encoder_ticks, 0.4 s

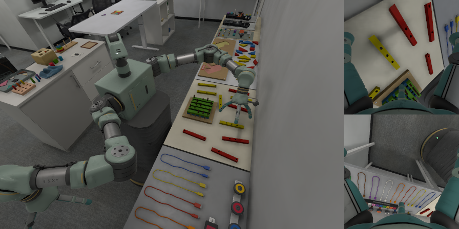R joints 105 24 66 111 26 126 -94, 165 -587 197, 0 0 -100, 0 100 0, 142, tips 0 -108 127, 96 55 129, -96 55 129. L joints 101 41 -105 74 -78 79 -77, 608 198 99, 8 -49 -87, 15 -86 49, 142, tips 0 101 134, 88 -51 134, -88 -51 134. Torso joints 250. Base. Camera 621 -488 838, -36 55 -75, 87 49 -5
3246,2320,2798,3310,2341,3484,975,142,0,-108,127,96,55,129,-96,55,129,3199,2510,857,2885,1157,2946,1173,142,0,101,134,88,-51,134,-88,-51,134,250,0,0,2048

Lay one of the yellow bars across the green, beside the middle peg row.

3246,2320,2798,3310,2341,3484,975,142,0,-109,127,96,55,128,-96,55,128,3192,2506,859,2887,1154,2934,1184,142,0,101,134,88,-51,134,-88,-51,134,250,0,0,2048
